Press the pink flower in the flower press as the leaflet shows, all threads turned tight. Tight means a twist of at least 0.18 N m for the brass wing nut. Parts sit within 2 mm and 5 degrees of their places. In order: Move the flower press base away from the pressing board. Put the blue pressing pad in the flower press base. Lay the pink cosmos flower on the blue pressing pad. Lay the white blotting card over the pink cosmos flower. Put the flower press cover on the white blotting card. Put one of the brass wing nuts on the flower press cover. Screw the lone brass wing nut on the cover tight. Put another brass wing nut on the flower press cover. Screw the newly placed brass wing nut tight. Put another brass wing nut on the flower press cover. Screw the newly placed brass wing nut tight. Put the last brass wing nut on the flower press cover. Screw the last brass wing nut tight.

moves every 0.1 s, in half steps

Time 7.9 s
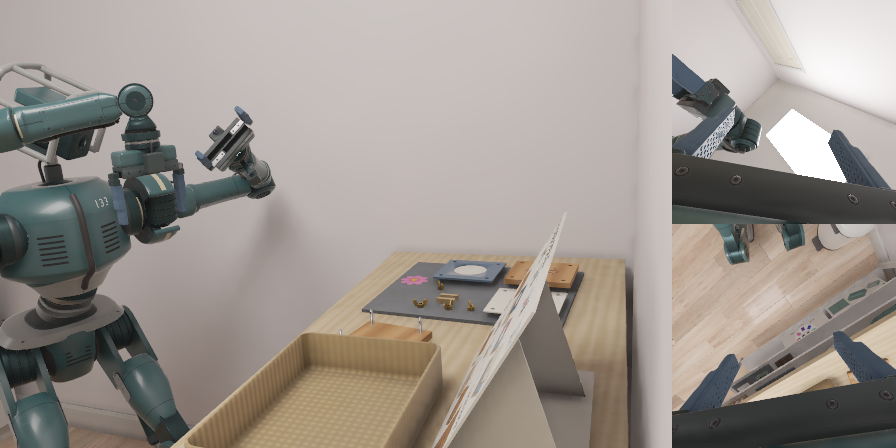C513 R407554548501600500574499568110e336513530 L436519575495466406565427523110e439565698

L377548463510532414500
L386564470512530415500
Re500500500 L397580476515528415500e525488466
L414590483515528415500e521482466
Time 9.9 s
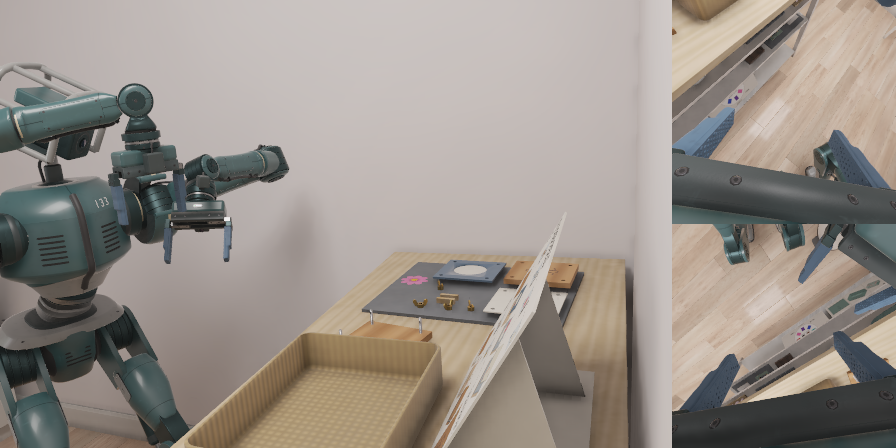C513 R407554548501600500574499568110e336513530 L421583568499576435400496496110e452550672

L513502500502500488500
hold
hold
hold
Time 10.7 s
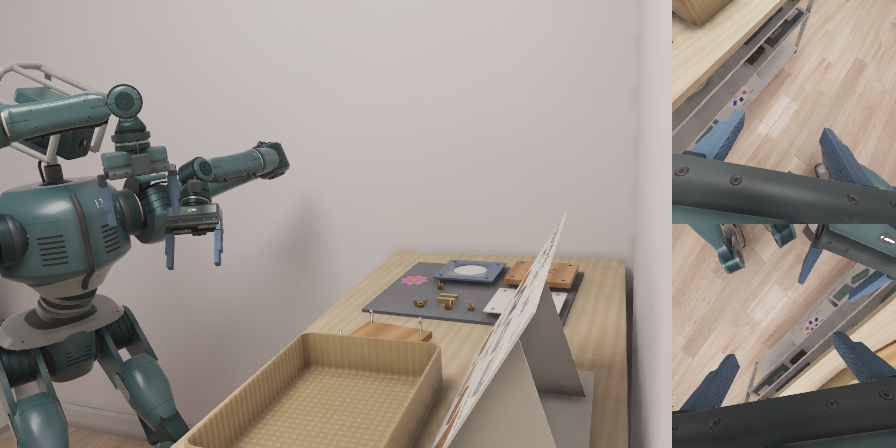C513 R403554545503600499588498547110e331511528 L418585564500578438400501502083e453547666

R451498469498580495500e434470491 L460520453506518497460
R447498467499588493500e428468499 L457522449506520497460
R447496467500586491500e427472501 L457520449505520498467e501480423
R449496468500584491500e431476501 L459520450505520498500
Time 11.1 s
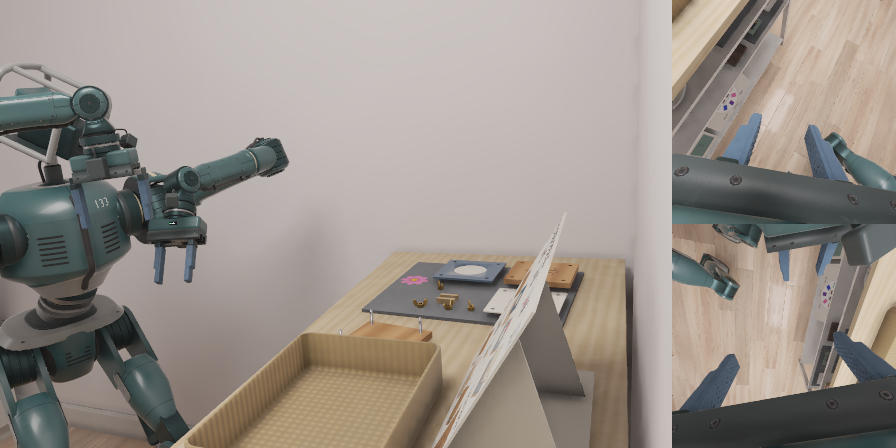C513 R392554539507600496599492487110e316505527 L409589553493581442401502516047e454543650

R448496470500584491500e432478504 L459520450505520498500
R446498469503586490500e434492491 L457522449507522499500
R449498468504586489500e438508475 L459520450505522498500
R450498466504584489500e442518468 L459520450504520500500
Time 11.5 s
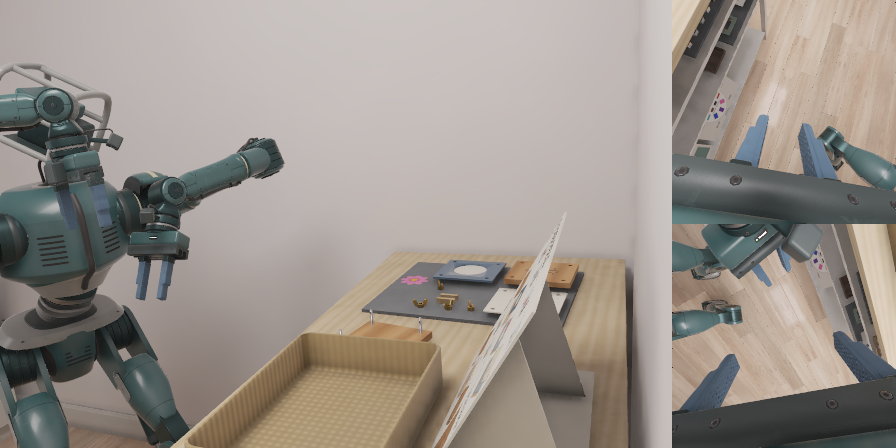C513 R381553532512599493571487431110e302504525 L400594542485584448405503531036e452541634

R449498468504584489500e443526462 L459520450504520500500
R446498469507586488500e443530462 L456520451504522500500
R449498468508584486500e443526471 L456518451503522499500
R449498468508584486500e444526477 L458516452503520499500
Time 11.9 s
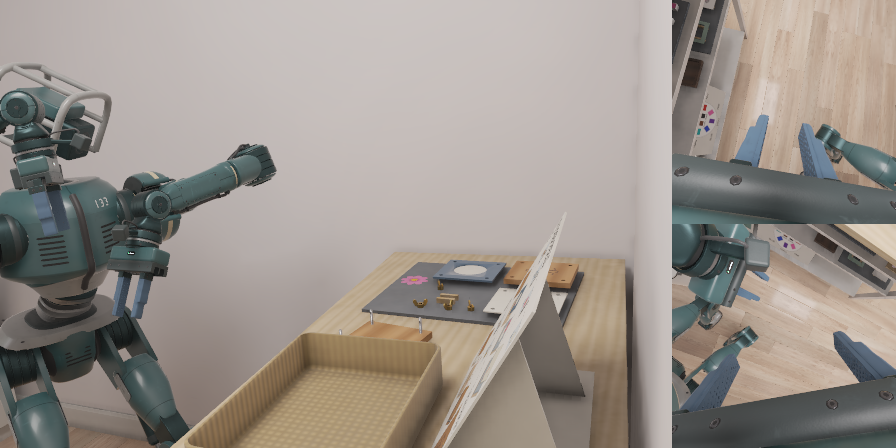C513 R370553525516598489517487402110e290509518 L391598532478586453411502546036e449543619

R448496470508584486500e445532475 L459514450503520499500
R449498468509584484500e445534479 L457516449502522501500
R453498470510578485500e451534482 L460518453502520501500
R458498473509570487500e456526490 L466518459502516501500
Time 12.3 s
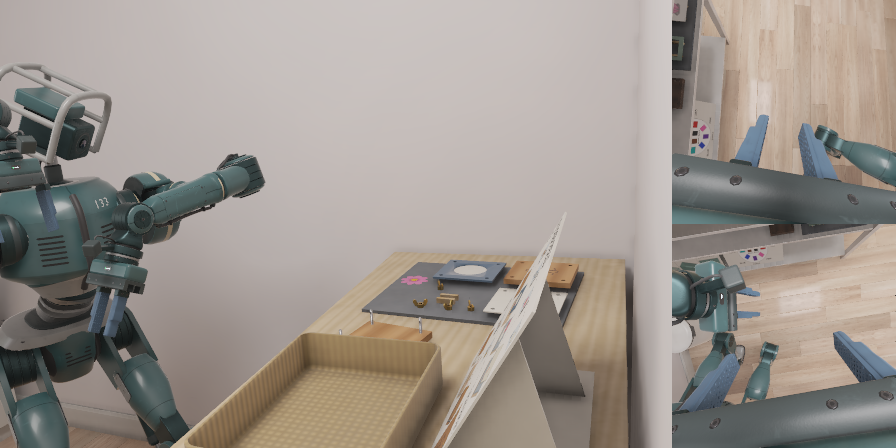C513 R360552519520597486459495409110e278516514 L382602522471587459419501558036e443547606

R468498480507554490500e464518494 L473516470502514501500
R478500486504536493500e478514495 L484512480
R489500494502518496500 L492506489500504500500
L497502496
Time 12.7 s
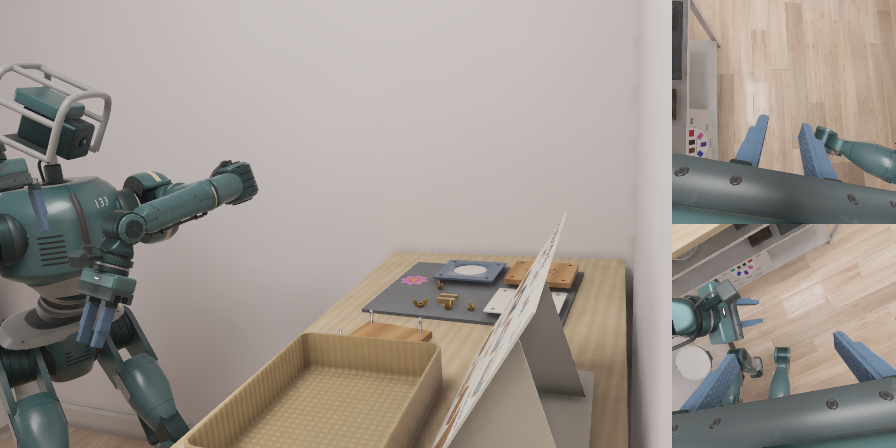C513 R355552516521597484439500420110e273519513 L379604518469587461422500563036e440550600

hold
R502500501500500500500
hold
B501500501
B505500508
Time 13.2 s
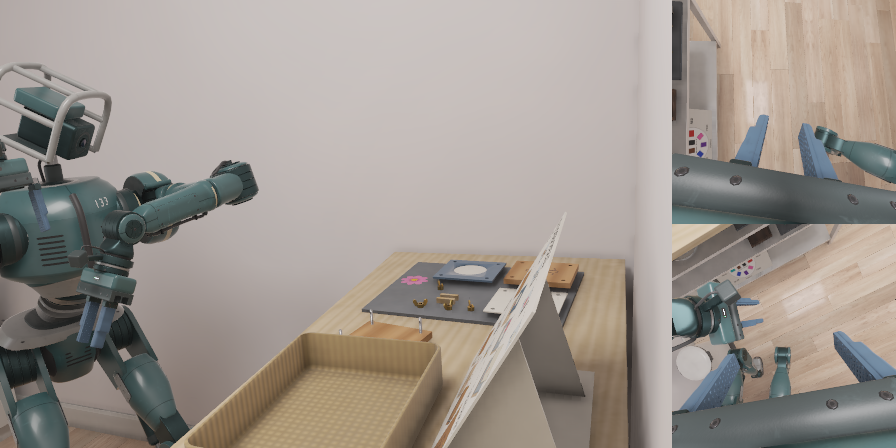C513 R356552516521597484439500421110e273519513 L379604518469587461422500563036e440550600

B512499518
B514499522
B509499513
hold
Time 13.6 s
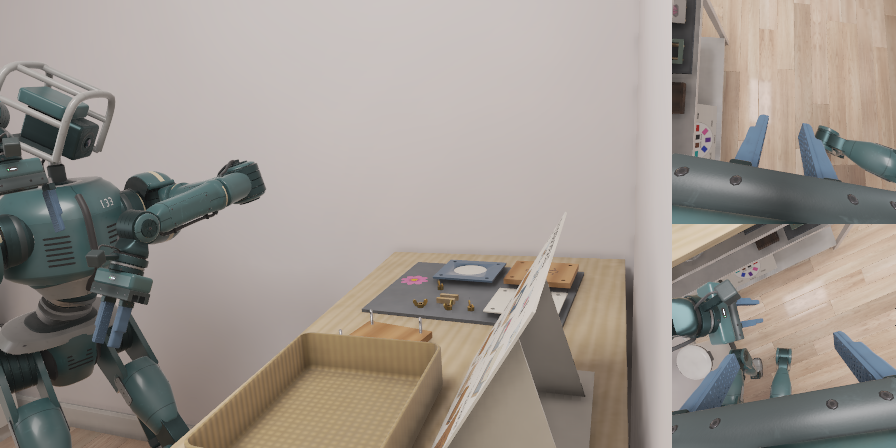C513 R364553514521597485443500418110e281519506 L387604517471587460419500559036e443550602

B500500501
B502500503
R501500498 B504500506
B505500507
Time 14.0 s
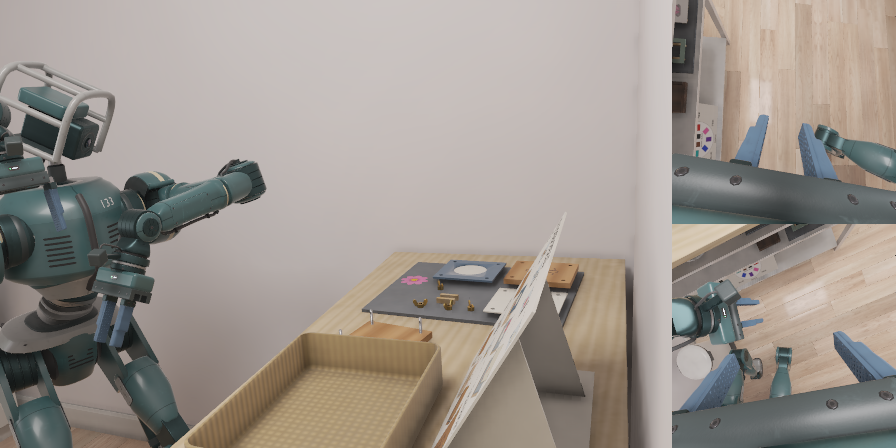C513 R365552514522597485444500417110e283519506 L388604517471587460419500558036e444550602

B505500509
B506500510
B507499511
B509499512
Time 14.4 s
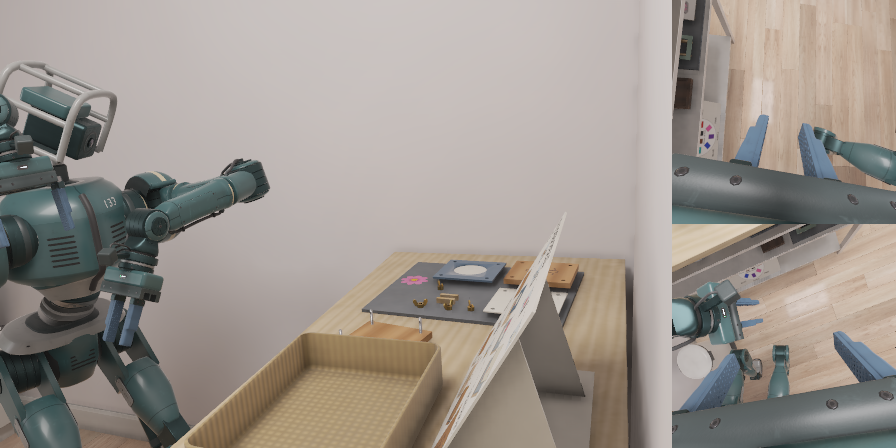C513 R369552513522597486446500416110e287519502 L392604517473587459417500556036e446550603

B509499513
B509500514
B510500515
B511499516
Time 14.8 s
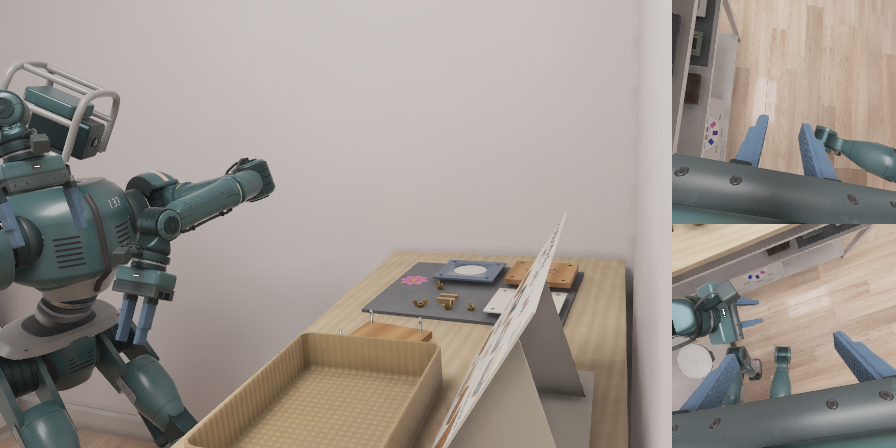C513 R376552512523597487450500414110e295519498 L399604516474587458415500552036e449550605

B511499517
B511499517
B511500516
B511499516
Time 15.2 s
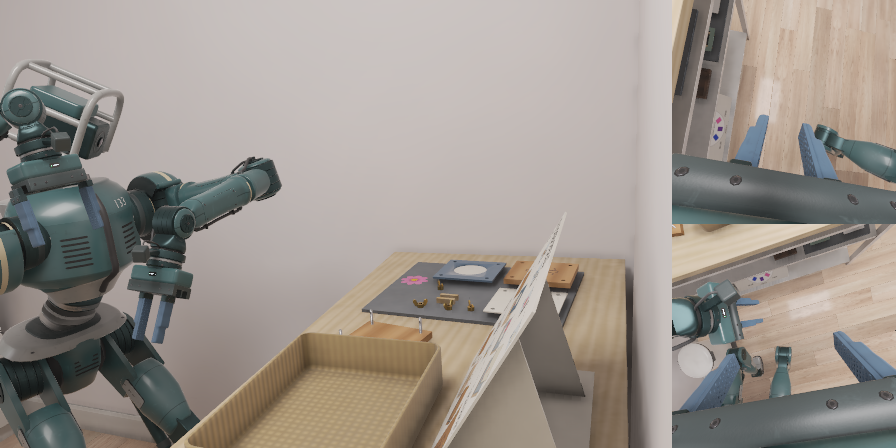C513 R384552510523597488454500411110e304519492 L407604516476587456412500548036e453550607

B511499517
B510499517
B510500516
B510500515
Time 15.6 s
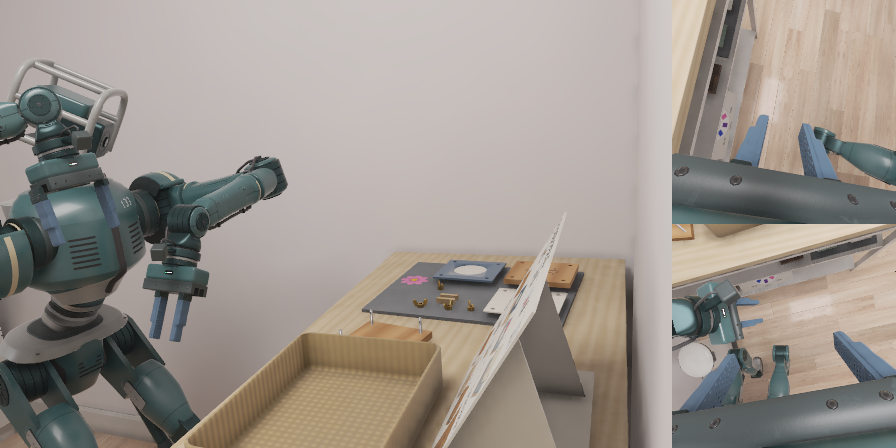C513 R392552510524597489459500409110e312519488 L415604516478587455410500544036e456550610

B510499514
B509499513
B508499512
B507500511
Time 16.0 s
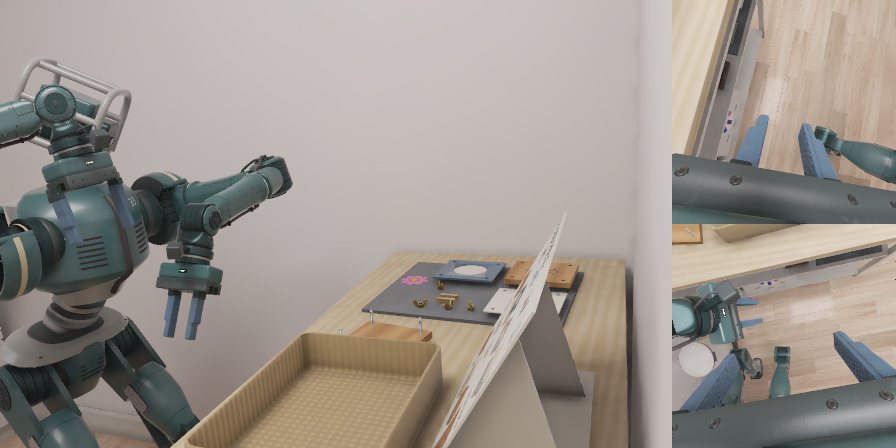C513 R399552509524597490462500407110e320519484 L421604517480587455408500540036e458550612

B506500510
B506500509
B505500508
B504500506
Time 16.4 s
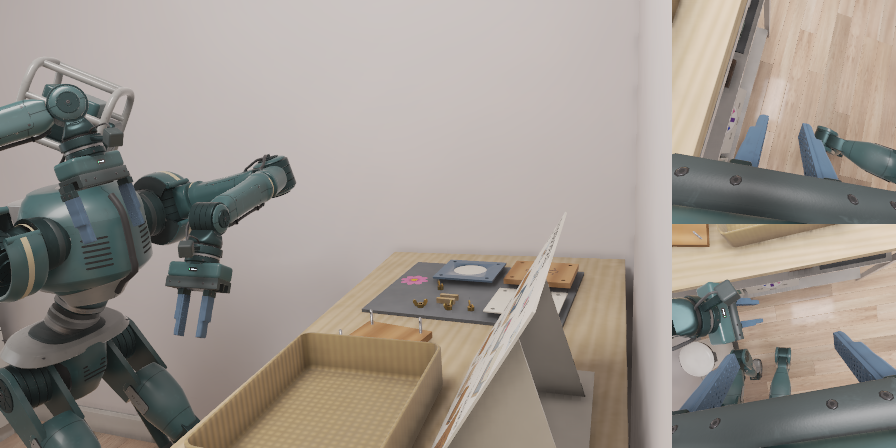C513 R403552509524597491465500406110e325519482 L425604517482587454407500538036e460550613

B502499504
B501499502
hold
hold
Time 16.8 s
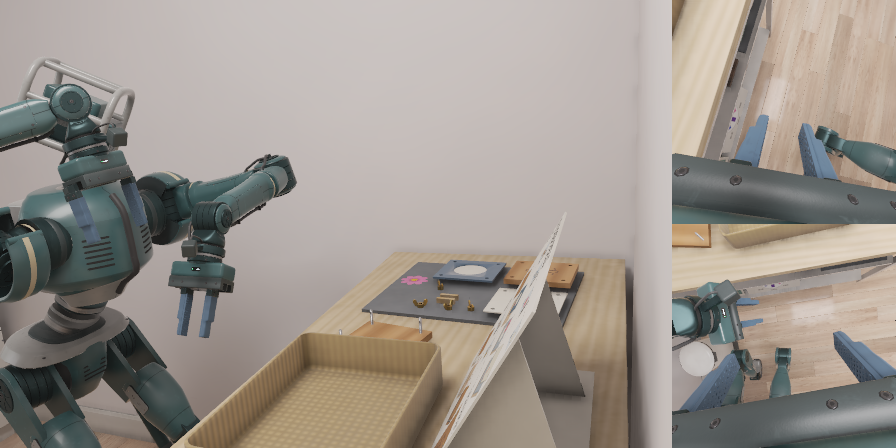C513 R404552509524597491465500406110e327519481 L426604518482587454407500537036e460550614

B501500501
hold
B502500502
B502500503
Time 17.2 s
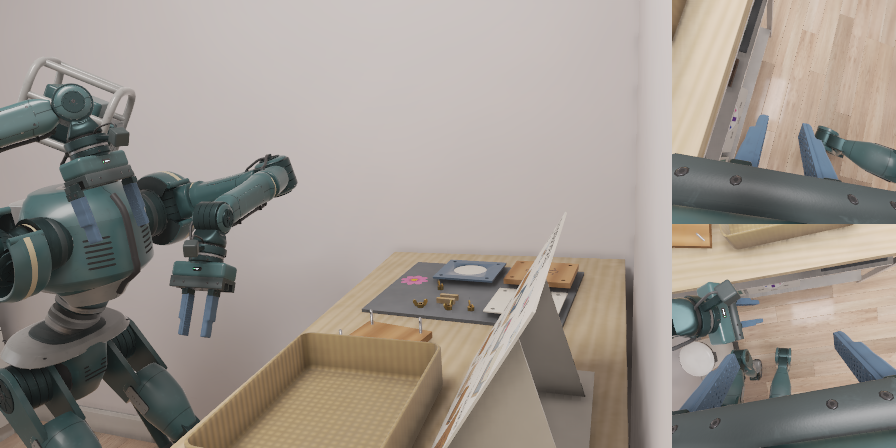C513 R405552509525597491466500406110e327519481 L427604518482587454407500537036e461550614

B502500504
B502500504
B503500504
B503500504
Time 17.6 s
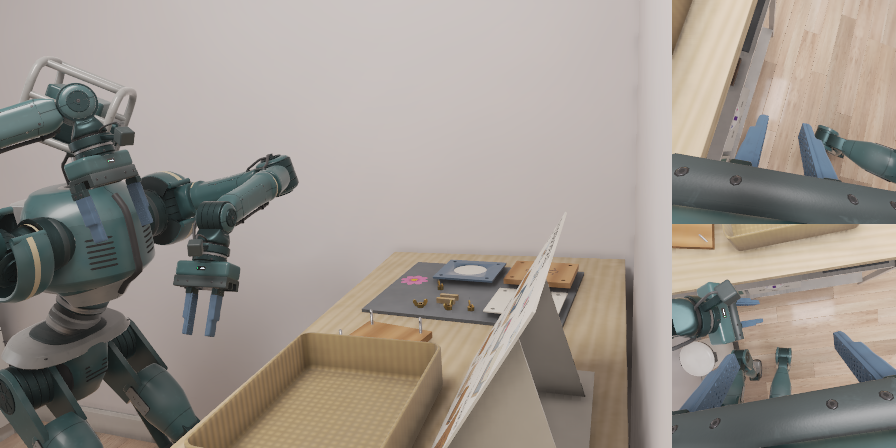C513 R407552509525597491467500406110e330519480 L429604518483587454407500535036e461550615

B504500505
B504500506
B504500506
B504499506
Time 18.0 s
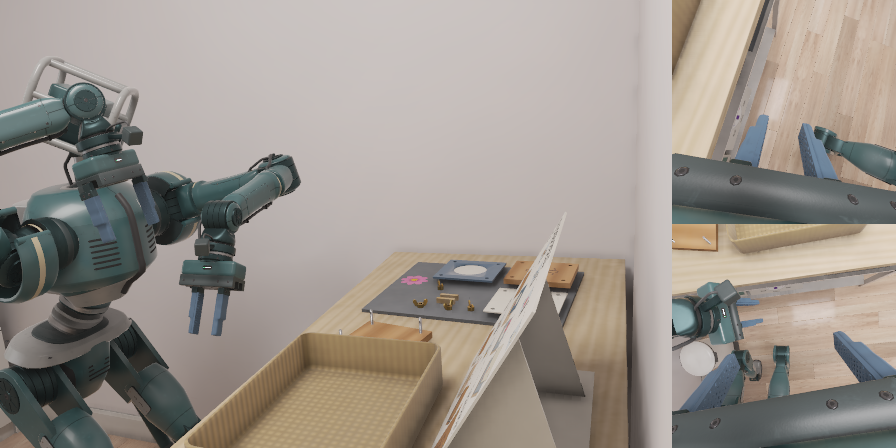C513 R410552509525597492468500405110e333519479 L432604518483587453406500534036e463550616

B504499507
B505500507
B505500507
B505500508
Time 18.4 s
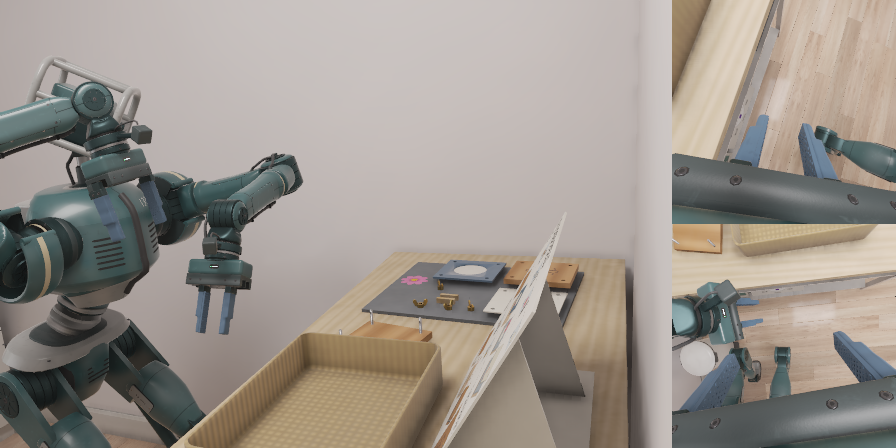C513 R414552509525597492471500404110e337519478 L435604519484587453405500532036e464550617

B505499508
B505500508
B506500508
B506500509
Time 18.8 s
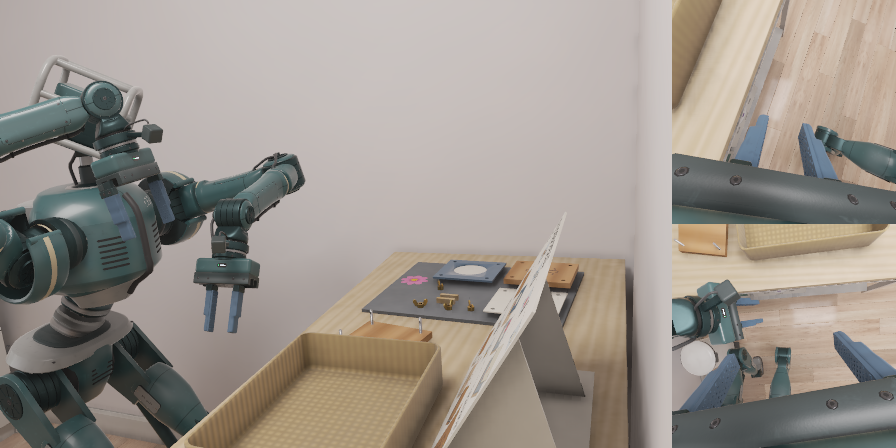C513 R418552510525597493473500404110e342519476 L439604520486587453404500530036e465550618

B506499509
B500500500
hold
hold
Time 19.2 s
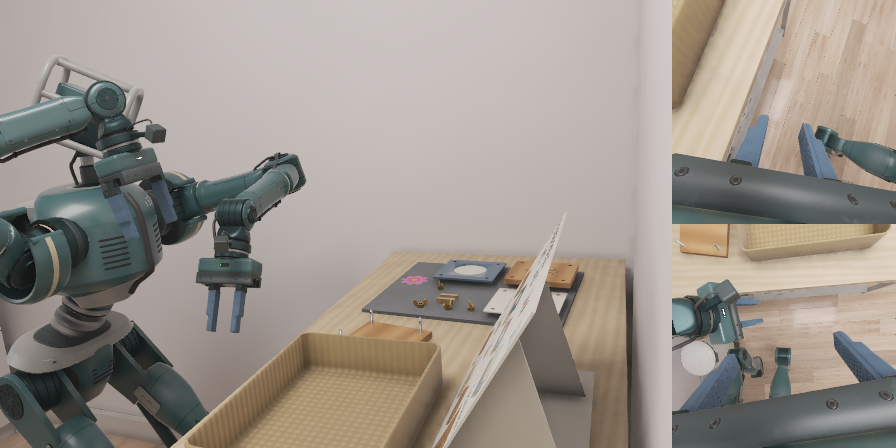C513 R418552510525597493473500404110e343519476 L439604520486587453404500529036e466550619

hold
hold
hold
hold
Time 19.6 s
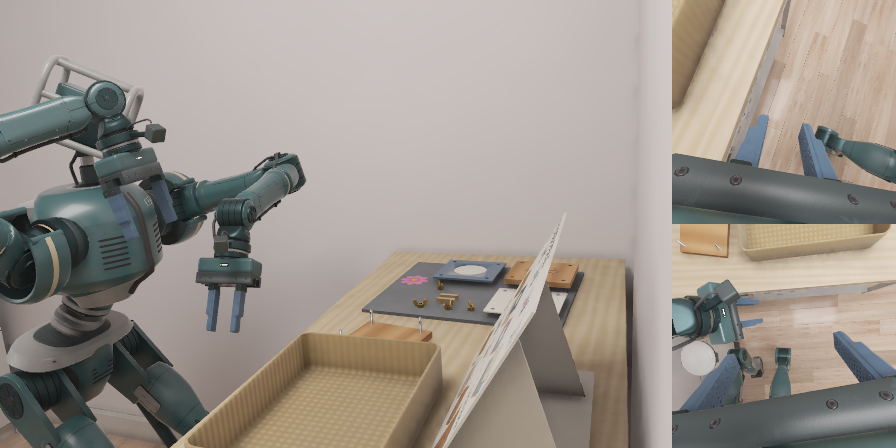C513 R418552510525597493473500404110e343519476 L439604520486587453404500529036e466550619

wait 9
B499500499
B497500495
B495500492
B495501492
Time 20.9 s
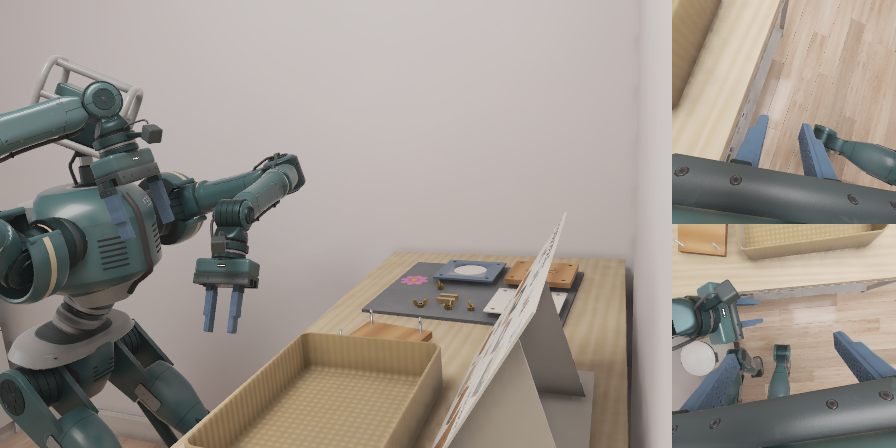C513 R416552509525597493472500404110e341519476 L438604519485587453405500530036e465550618

B500500500
B505497507
B513490517
B522482527
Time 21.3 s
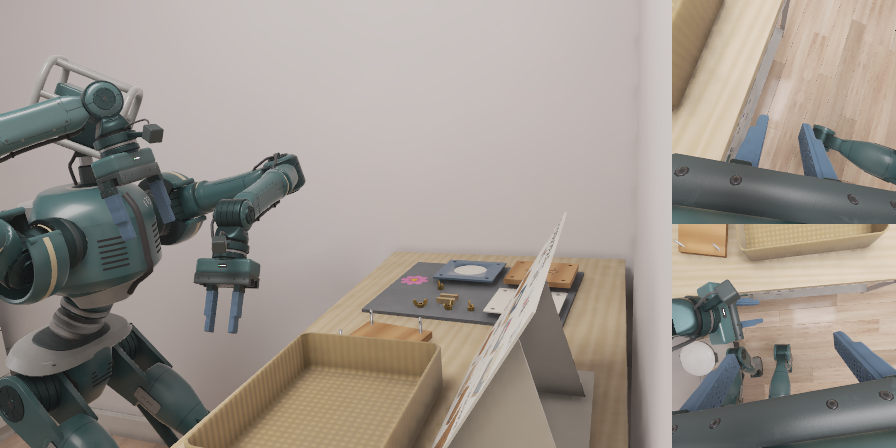C513 R418552509525597493474500404110e343519474 L440604519486587452404500529036e465550618

B529476536
B530475538
B525478532
B516486520
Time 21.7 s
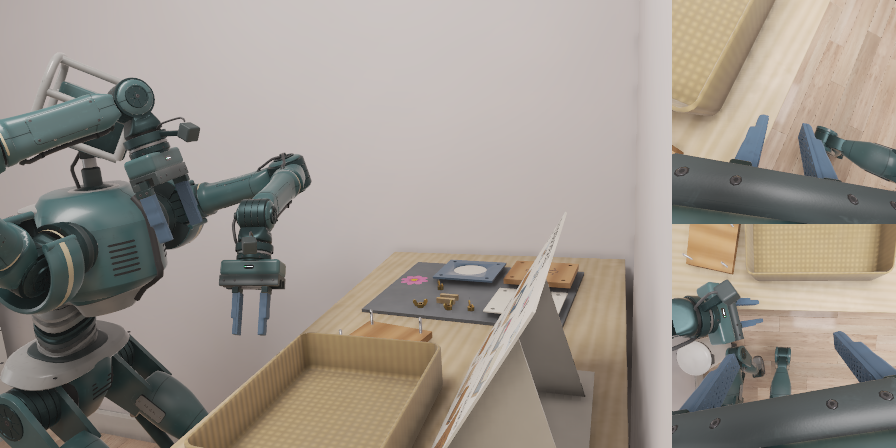C513 R434552501525597496483500401110e362519460 L454604514491587451402500519036e469550615

B507495510
B506499512
B511497524
B520494540
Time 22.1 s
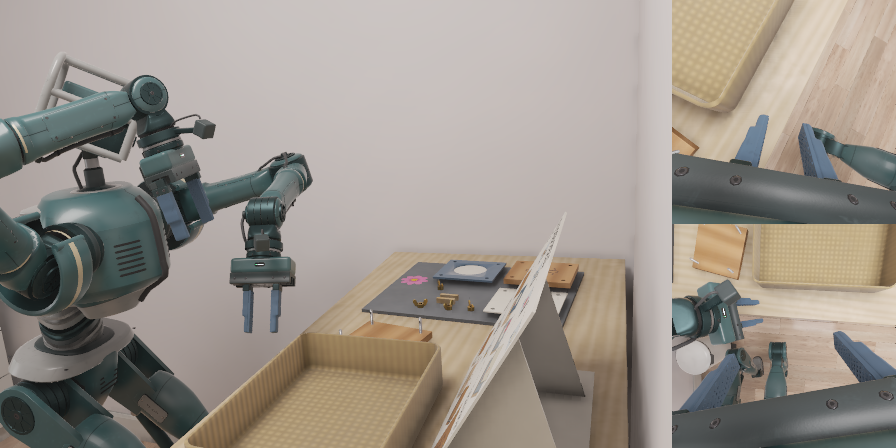C513 R440552502526596497488500401110e371519457 L459604515493587451401500514036e470550616

B528492554
B534491564
B537490570
B539489574
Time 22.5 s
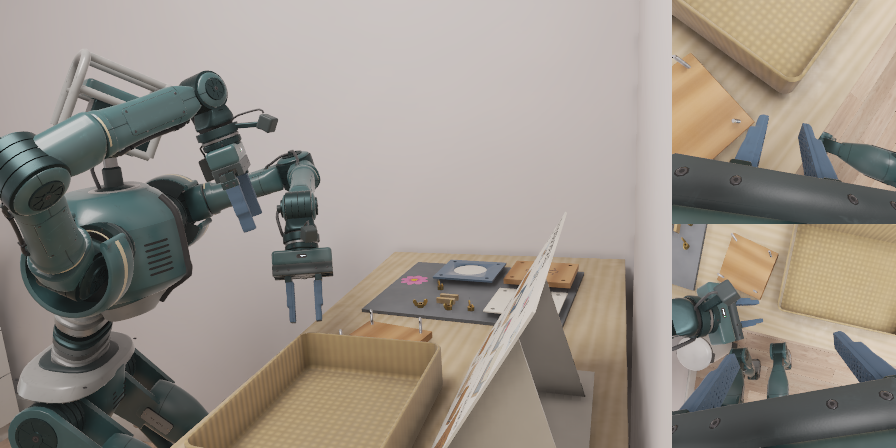C513 R464552509526597502506500400110e404519452 L481604526502587451400500496036e473550627

B538489574
B536490569
B533491563
B527492552
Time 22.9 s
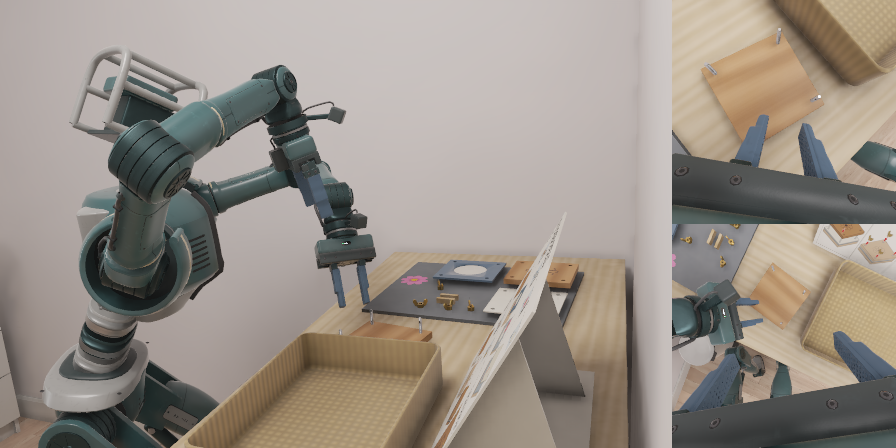C513 R490552522525597507526500404110e442519455 L503604542512587452403500476036e474550640

B521494541
B513496526
hold
hold
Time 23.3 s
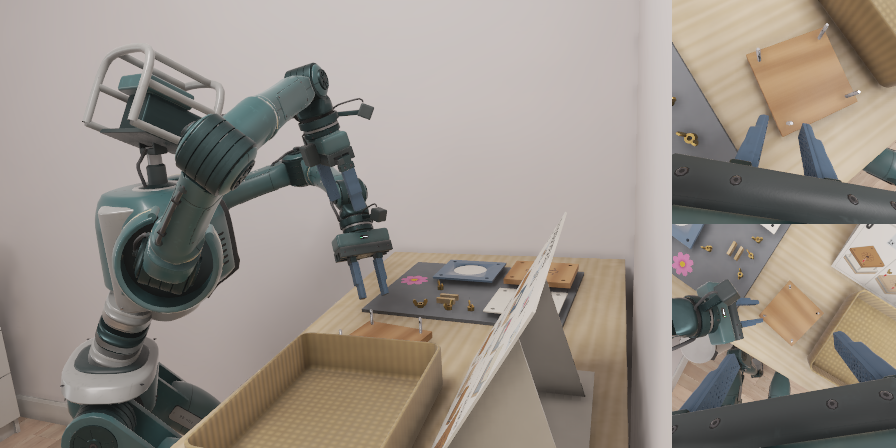C513 R500552530524597509535500406110e458519458 L511604550516587453405500468036e474550645

hold
L488500505500494500500 B501500501
L478500511500488500500
L473496512500486500500
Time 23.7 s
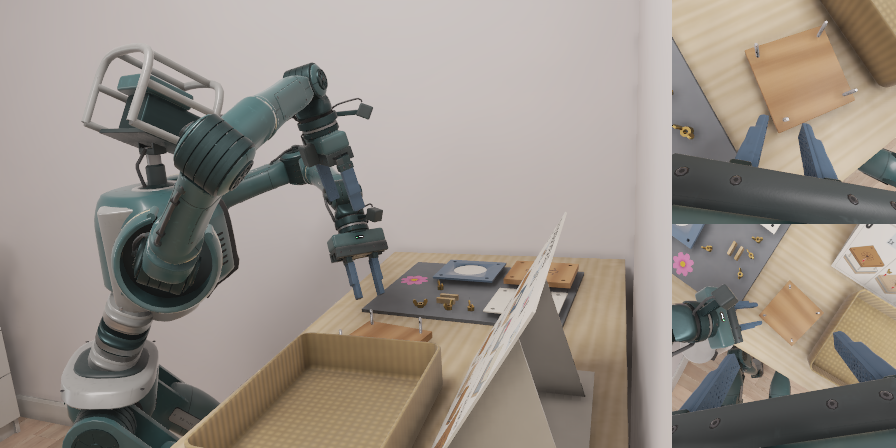C513 R499552529524597509535500406110e458519458 L508604551518587454407500464036e473549647

L471496512500486500500
L483500507
L494500503
L500500500500500500500
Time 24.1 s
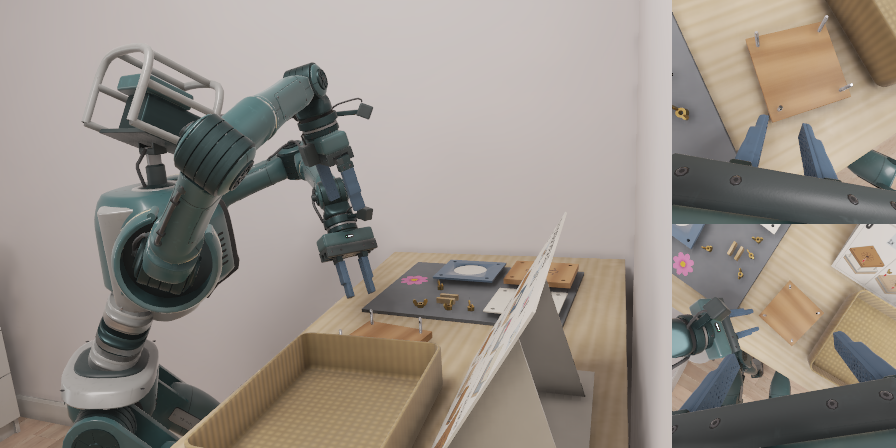C513 R499552529524597509535500406110e458519458 L504603553521587455409500458036e472546649

hold
hold
L504506497500500500490
L508512493
L513522489
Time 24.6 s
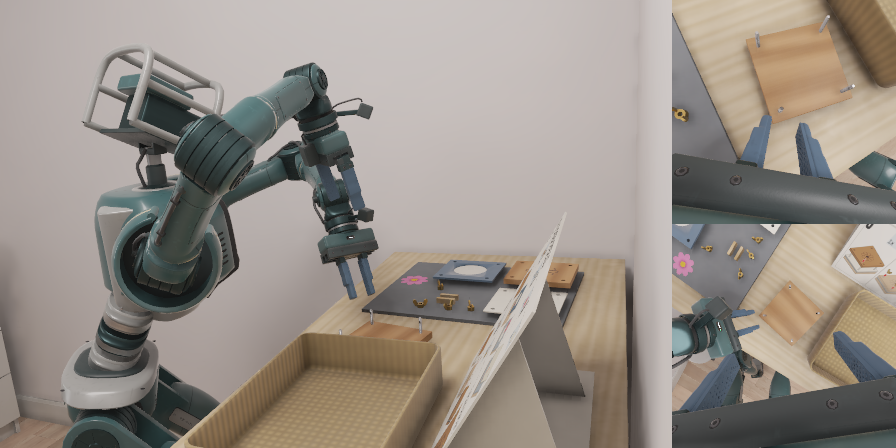C513 R499552529524597509535500406110e458519458 L505605552521587455409500458026e472547648

L518528485
L516530484
L511530483
L508526486
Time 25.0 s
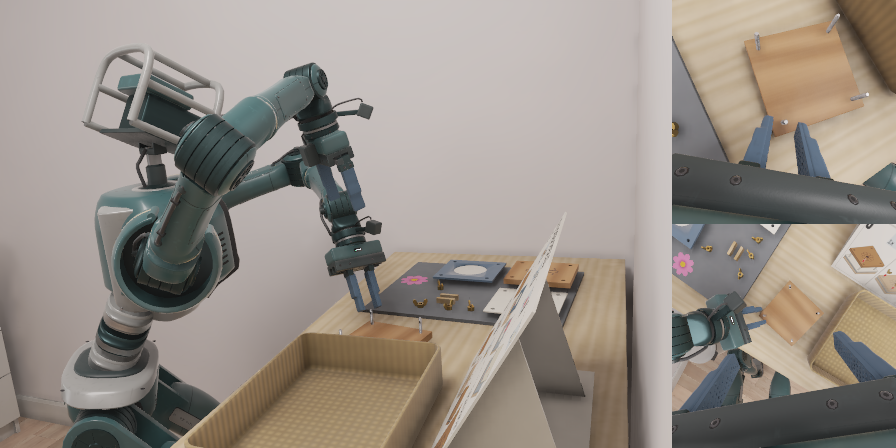C513 R499552529524597509535500406110e458519458 L508611549521587455409500458026e474550644

L507524488
L505518491
L503510495
L502504496
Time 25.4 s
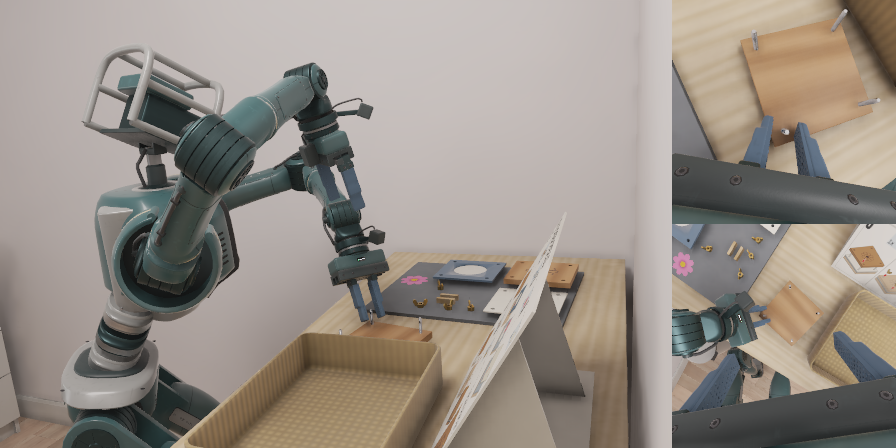C513 R499552529524597509535500406110e458519458 L509614547521587455409500458026e476553642

L501502498
hold
L499500502500500500474
hold
L500500500
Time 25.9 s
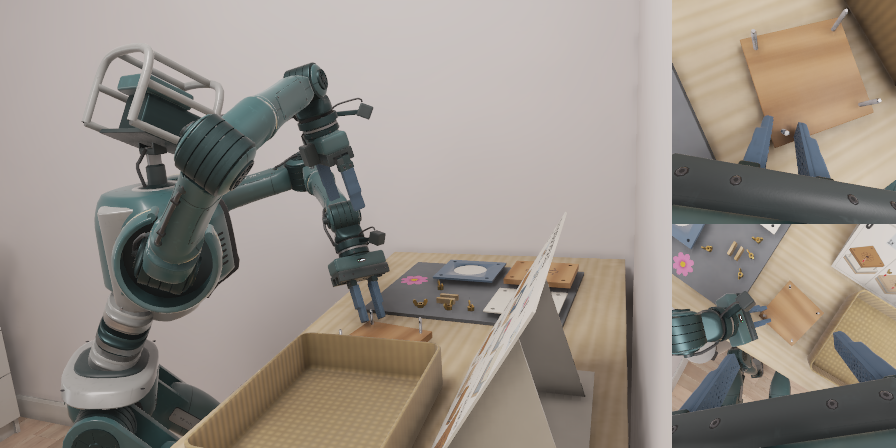C513 R499552529524597509535500406110e458519458 L509615547521587455409500458026e476553642

hold
hold
hold
hold
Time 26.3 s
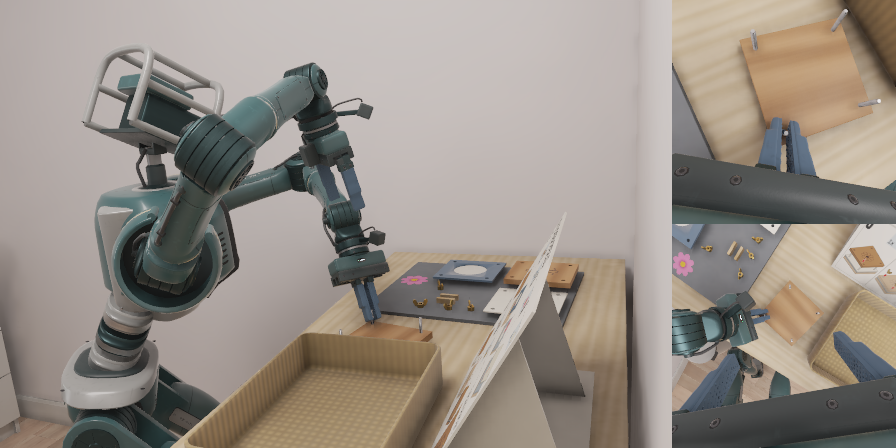C513 R499552529524597509535500406110e458519458 L509615546521587455409500458006e476553642

hold
hold
L500492500
L500484500
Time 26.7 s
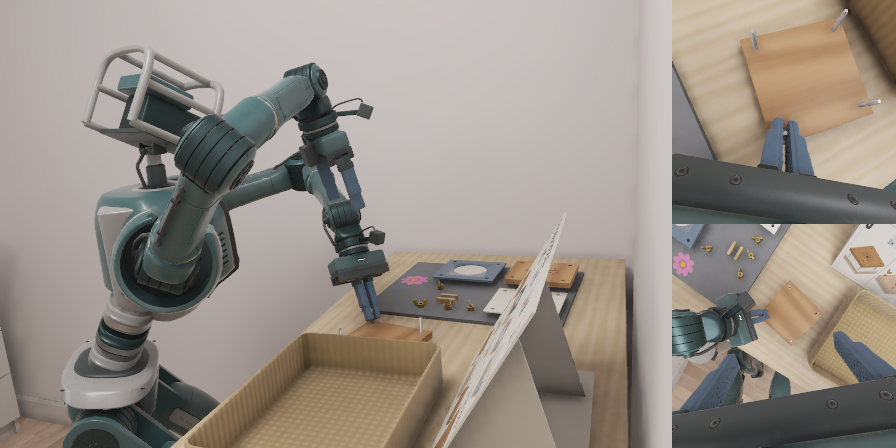C513 R499552529524597509535500406110e458519458 L509614547521587455409500458005e476552642

L501474498
L500466500
L500458500
L500458500
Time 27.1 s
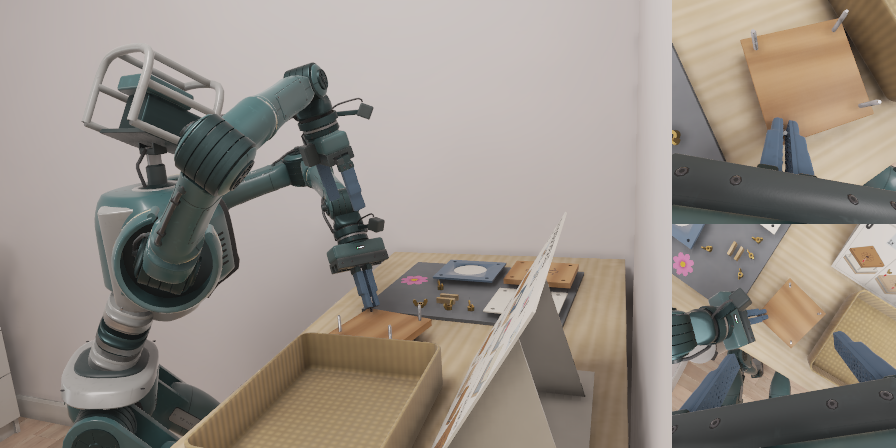C513 R499552529524597509535500406110e458519458 L509607546521587455409500458005e475550642

L500472500
hold
hold
hold
L509492500497496501500
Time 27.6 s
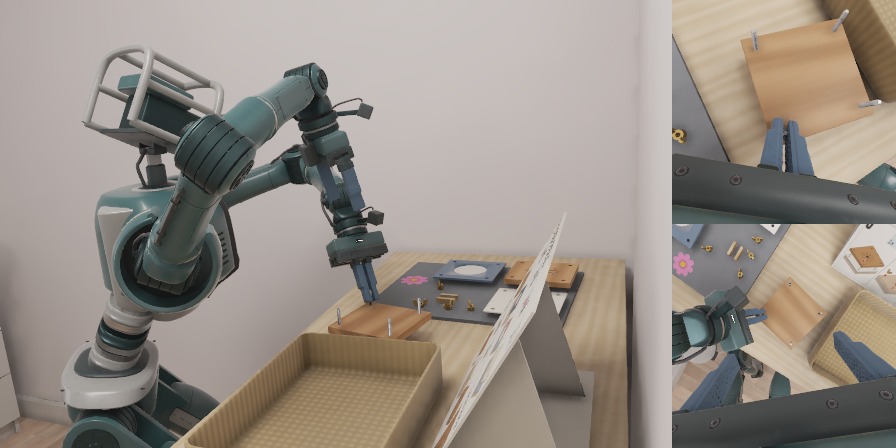C513 R499552529524597509535500406110e458519458 L509605546521587455409500458005e475548642

L519482503497492501500
L537478507497486501500
L555482507497478501500
L561496508496476503500
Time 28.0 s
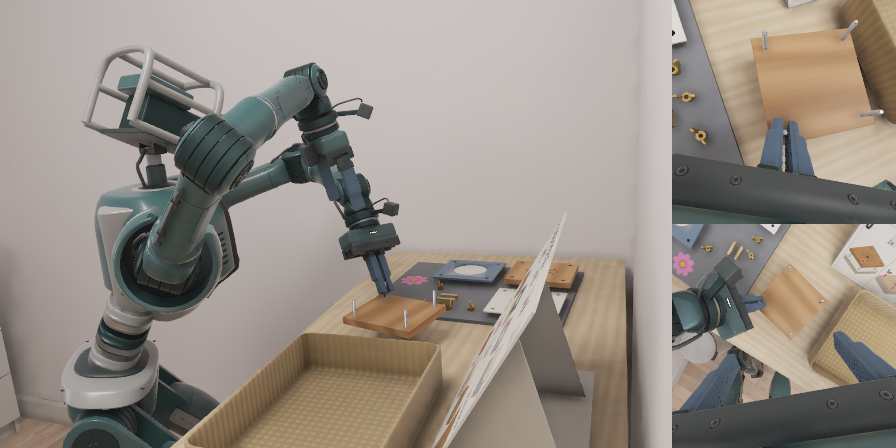C513 R499552529524597509535500406110e458519458 L518601548525587457415498447005e475547641

L555512507497478501500e505500482
L537518507497484501500e504504489
L519514503
L505508503498498499500
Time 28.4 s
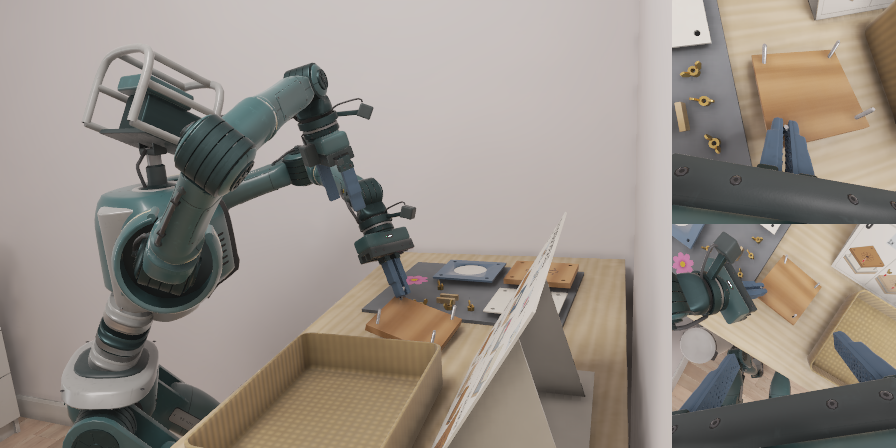C513 R499552529524597509535500406110e458519458 L525604549528586458420497440005e476549638

L502504501
hold
hold
L500508500499496497500
L498518499498494495500
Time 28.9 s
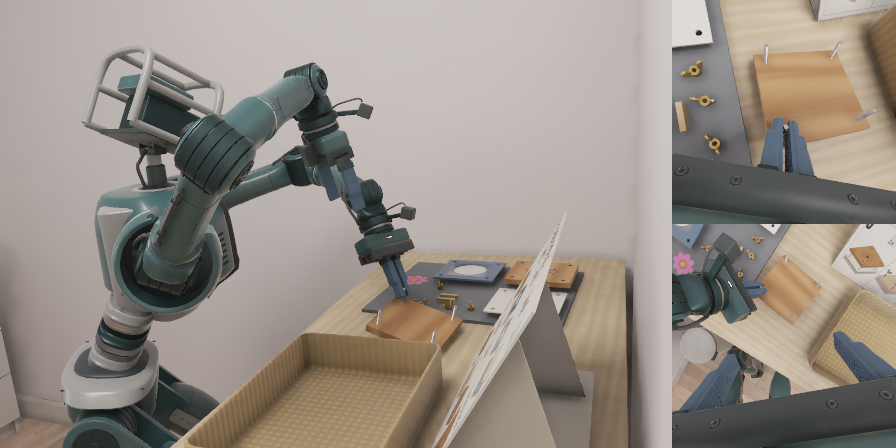C513 R499552529524597509535500406110e458519458 L525605549530586458421497439005e476549639

L498532499497490489500
L498540499496486486500
L498544499497490489500
L498540499498494495500
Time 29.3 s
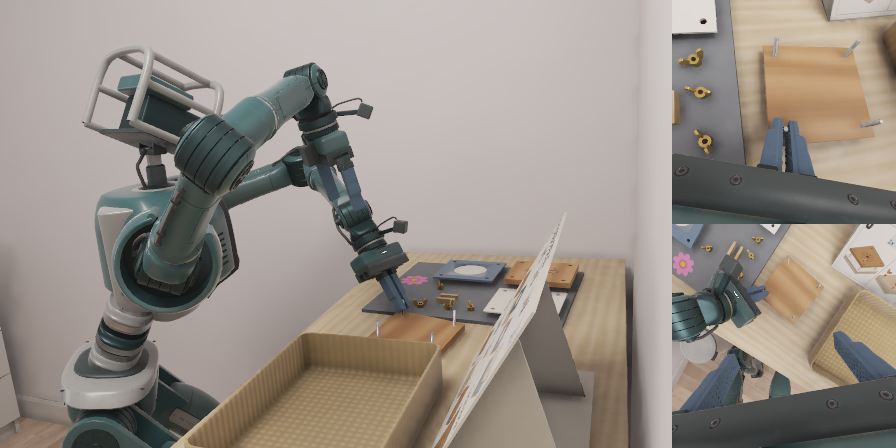C513 R499552529524597509535500406110e458519458 L525612549540581458426501433006e476549639

L498536499503498499500
L498530499
L497534501
L498530499
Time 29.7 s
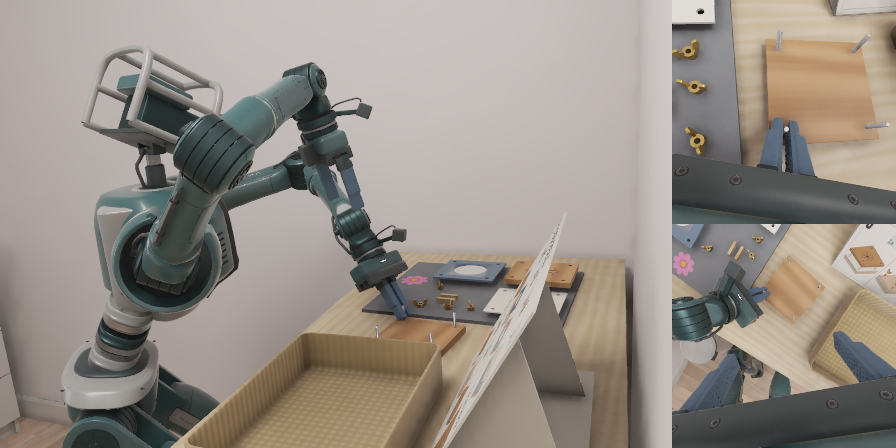C513 R499552530525597509535500406110e458519458 L525616549541580457427501432006e476551639

L497524501504500500500
hold
hold
hold
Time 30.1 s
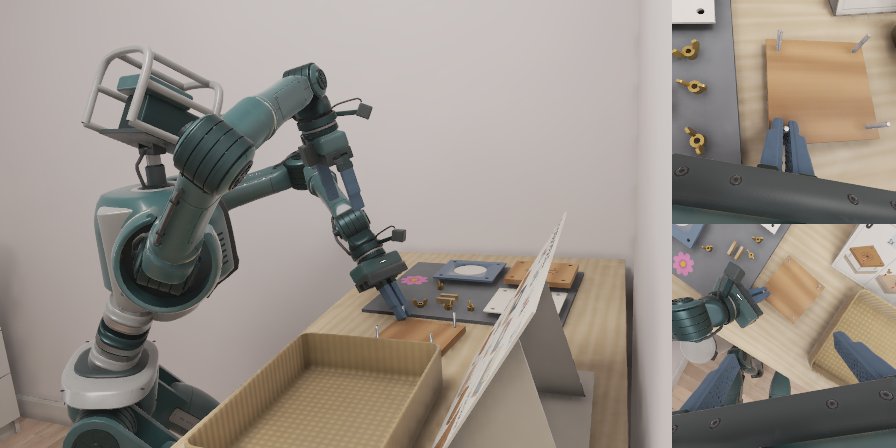C513 R499552529525597509535500406110e458519458 L525616549542580457427502432005e476551639

L498526499504500502519
hold
hold
hold
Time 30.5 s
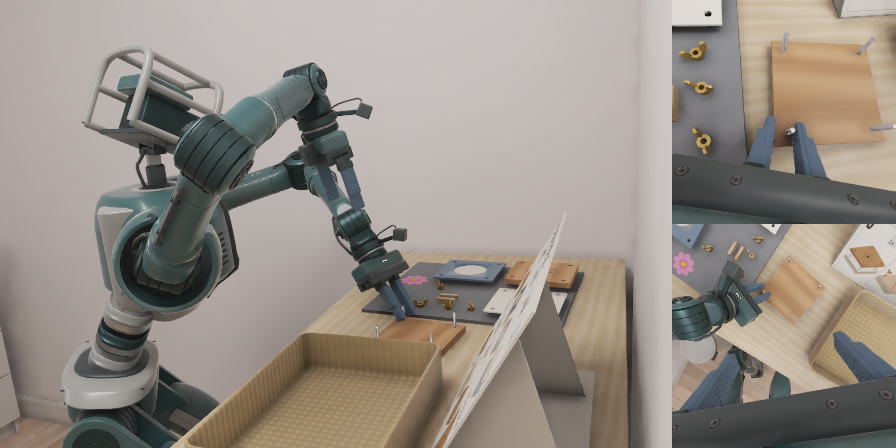C513 R499552530524597509535500406110e458519458 L526616550543580458428503431022e476551640

L489526492
hold
L488524493504504505513
L483518498
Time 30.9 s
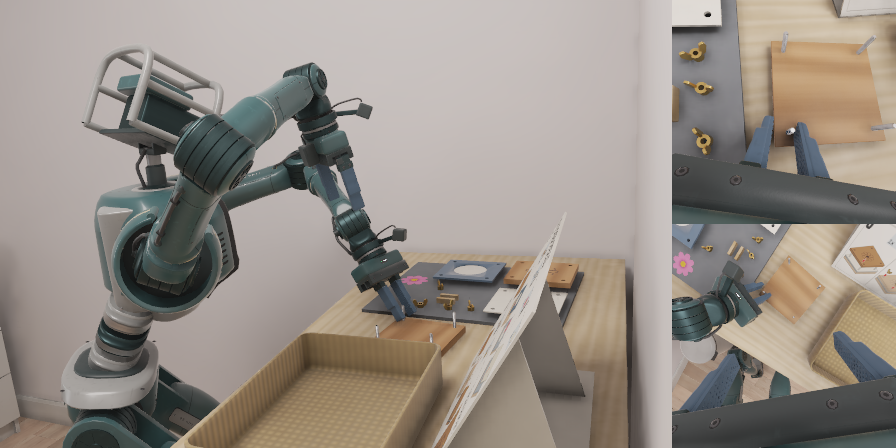C513 R499552530524597509535500406110e458519458 L526616550543580458427504431030e476551639

L477510504
L474498513
L477490517
L485484515
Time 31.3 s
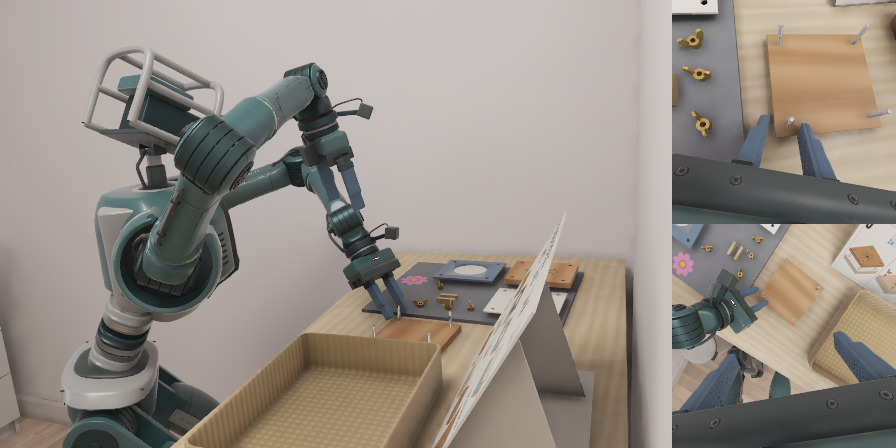C513 R499552529524597509535500406110e458520458 L521614552541581459427503432035e475549642

L493488510
L497496505502500501500
hold
hold
hold
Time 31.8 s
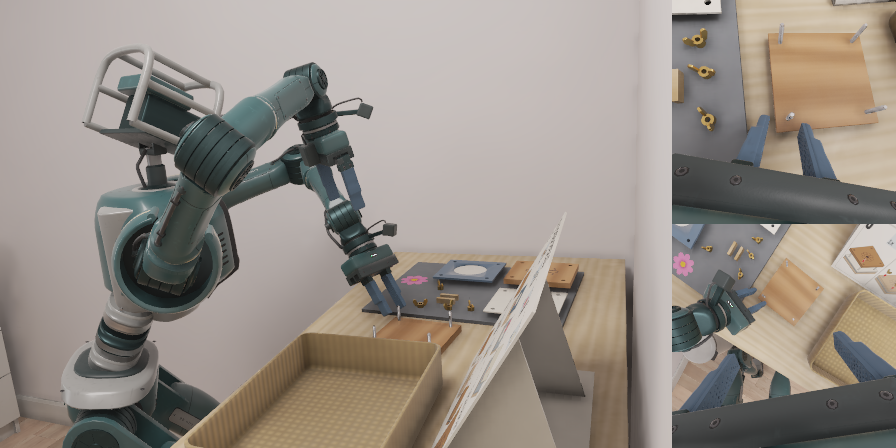C513 R499552529524597509535500406110e458519458 L521613553541582459427503432035e474548643

L500490500
R502502501500500500460 L502478501500500500536e496484500
R505506507500502500460 L506460506e492476507
R514512517501506498460 L514448517497498501500e489480517
